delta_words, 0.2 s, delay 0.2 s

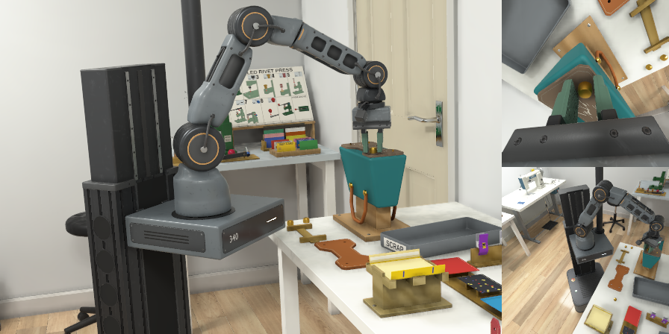R 301 302 1846, 1 100 -1, -97 1 24, 25. Base. Camera 543, -1 18 98, 100 6 0

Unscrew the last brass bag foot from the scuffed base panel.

R right 0 tipaway 1 cw 55 B500500500
